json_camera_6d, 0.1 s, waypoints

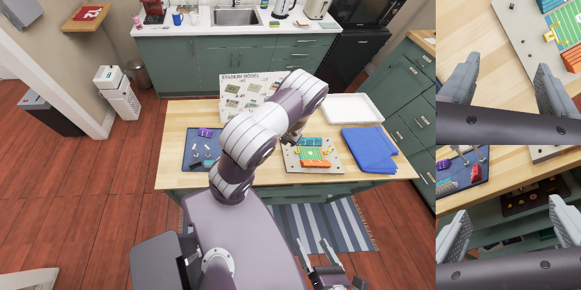R 326 346 565, -7 -59 81, 98 11 17, 94. L 346 -26 821, 26 20 94, 77 54 -33, 67. Base. Head 67 60. Camera 854, 0 -51 -86
{"right": {"position": [0.326, 0.346, 0.565], "rotation": [0.184, -0.803, -0.567, 0.980, 0.107, 0.166], "gripper": 0.094}, "left": {"position": [0.346, -0.026, 0.821], "rotation": [0.578, -0.816, 0.018, 0.773, 0.541, -0.330], "gripper": 0.067}, "base": [0.000, 0.000, 0.000], "head": [1.177, 1.045]}

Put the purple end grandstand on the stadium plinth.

{"right": {"position": [0.326, 0.346, 0.565], "rotation": [0.187, -0.805, -0.563, 0.980, 0.111, 0.168], "gripper": 0.094}, "left": {"position": [0.287, -0.039, 0.828], "rotation": [0.390, -0.914, 0.112, 0.908, 0.362, -0.213], "gripper": 0.065}, "base": [0.000, 0.000, -0.001], "head": [1.175, 1.046]}
